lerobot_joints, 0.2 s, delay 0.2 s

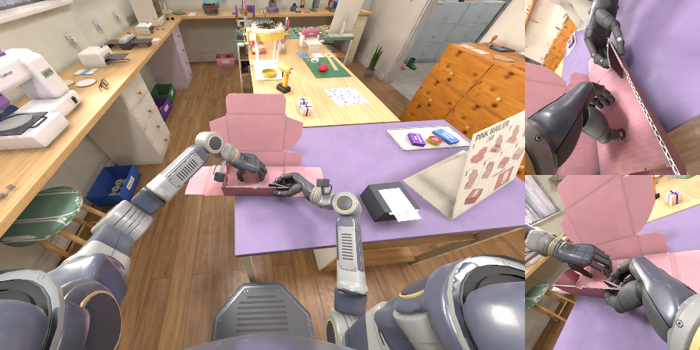R joints 69 -2 -59 106 55 -67 11, 459 -62 855, 4 88 -47, 100 -5 0, 19, tips 16 32 123, 20 66 125, 4 67 125, -12 64 122, -28 66 109. L joints 26 55 -66 73 75 -71 -57, 533 32 818, 14 0 -99, -3 100 -1, 60, tips 15 -10 125, 21 -84 125, 4 -84 125, -13 -85 122, -28 -87 109. Torso joints 521. Base. Head -2 51. Camera 104 -2 1376, 63 -2 -78, -3 -100 0
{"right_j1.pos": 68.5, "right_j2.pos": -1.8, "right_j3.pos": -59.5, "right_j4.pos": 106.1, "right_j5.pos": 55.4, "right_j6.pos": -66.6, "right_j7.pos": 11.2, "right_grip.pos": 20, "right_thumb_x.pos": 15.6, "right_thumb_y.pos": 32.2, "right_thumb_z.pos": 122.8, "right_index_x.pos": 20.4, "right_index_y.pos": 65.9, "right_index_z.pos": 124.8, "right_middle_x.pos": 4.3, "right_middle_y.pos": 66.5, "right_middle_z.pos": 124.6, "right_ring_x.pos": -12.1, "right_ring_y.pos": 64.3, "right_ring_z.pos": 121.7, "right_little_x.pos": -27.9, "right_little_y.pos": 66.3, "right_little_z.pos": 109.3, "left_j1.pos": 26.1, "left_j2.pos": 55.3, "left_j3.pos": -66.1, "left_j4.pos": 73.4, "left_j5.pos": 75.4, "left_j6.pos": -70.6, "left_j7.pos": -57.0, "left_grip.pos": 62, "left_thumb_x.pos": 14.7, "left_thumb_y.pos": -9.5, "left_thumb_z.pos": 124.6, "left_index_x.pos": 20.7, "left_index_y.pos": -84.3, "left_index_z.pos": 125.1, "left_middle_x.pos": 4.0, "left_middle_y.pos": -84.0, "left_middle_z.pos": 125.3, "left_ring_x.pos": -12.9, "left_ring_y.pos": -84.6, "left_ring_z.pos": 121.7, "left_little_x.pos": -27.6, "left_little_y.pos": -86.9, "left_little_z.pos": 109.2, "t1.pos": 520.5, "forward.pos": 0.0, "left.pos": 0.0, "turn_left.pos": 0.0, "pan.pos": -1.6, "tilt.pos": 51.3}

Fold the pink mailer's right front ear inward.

{"right_j1.pos": 68.1, "right_j2.pos": -0.9, "right_j3.pos": -60.0, "right_j4.pos": 105.6, "right_j5.pos": 55.7, "right_j6.pos": -65.7, "right_j7.pos": 11.9, "right_grip.pos": 0, "right_thumb_x.pos": 15.7, "right_thumb_y.pos": 38.9, "right_thumb_z.pos": 121.7, "right_index_x.pos": 20.4, "right_index_y.pos": 61.4, "right_index_z.pos": 124.3, "right_middle_x.pos": 4.3, "right_middle_y.pos": 64.8, "right_middle_z.pos": 124.6, "right_ring_x.pos": -12.1, "right_ring_y.pos": 62.6, "right_ring_z.pos": 121.7, "right_little_x.pos": -27.8, "right_little_y.pos": 64.7, "right_little_z.pos": 109.3, "left_j1.pos": 25.9, "left_j2.pos": 54.4, "left_j3.pos": -66.5, "left_j4.pos": 72.1, "left_j5.pos": 75.2, "left_j6.pos": -69.8, "left_j7.pos": -58.2, "left_grip.pos": 63, "left_thumb_x.pos": 15.8, "left_thumb_y.pos": -11.5, "left_thumb_z.pos": 125.2, "left_index_x.pos": 21.7, "left_index_y.pos": -90.3, "left_index_z.pos": 126.1, "left_middle_x.pos": 4.0, "left_middle_y.pos": -84.1, "left_middle_z.pos": 125.3, "left_ring_x.pos": -12.8, "left_ring_y.pos": -84.8, "left_ring_z.pos": 121.7, "left_little_x.pos": -27.5, "left_little_y.pos": -86.9, "left_little_z.pos": 109.2, "t1.pos": 519.7, "forward.pos": 0.1, "left.pos": 0.1, "turn_left.pos": 0.0, "pan.pos": -1.6, "tilt.pos": 51.3}
